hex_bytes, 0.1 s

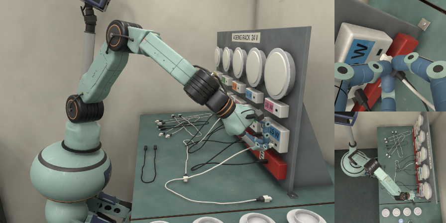R 268 309 681, 73 69 4, -69 73 -4, 5, tips 0 -6 141, 12 3 144, -12 4 144. Base. Camera 1252, -1 29 96, 100 4 0

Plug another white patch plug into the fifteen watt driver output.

8037F280C7F27F57F7FFF800800800800800800800800800800800800
